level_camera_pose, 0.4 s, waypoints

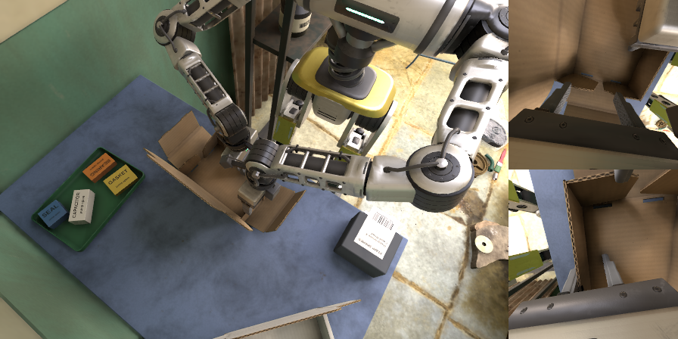R 5 785 393, 20 98 -8, -50 3 -86, 33. L 33 720 271, -1 100 -1, 60 1 80, 78. Base. Camera 802, 3 90 44, 100 -3 0
R501696348520598492450503414033 L508680318499600499560501580078 B500500500

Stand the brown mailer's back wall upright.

R501700348520598494449505414034 L511683321500600501560499580078
